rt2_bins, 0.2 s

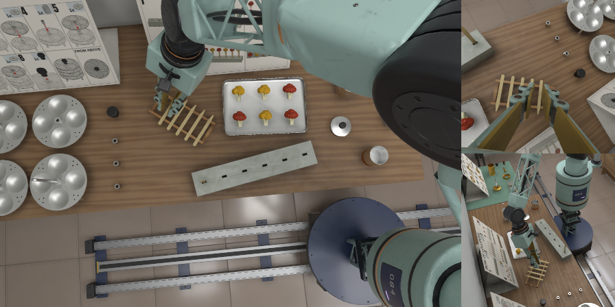R 726 -575 951, 32 20 -93, 78 -62 14, 19. Base. Camera 578 -310 1807, -1 -13 -99, -99 10 0

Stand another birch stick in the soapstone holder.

0 132 112 110 145 138 131 227 128 128 128
